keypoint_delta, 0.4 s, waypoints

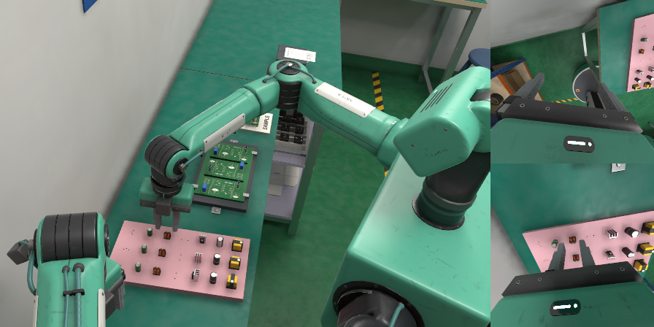R -88 854 752, 0 100 1, 100 0 -9, 29. L -160 691 385, 0 100 0, 49 0 87, 110. Camera 915, 7 65 76, 99 -11 0

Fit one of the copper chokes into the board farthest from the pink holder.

R500530500 L500500500500500500500500500
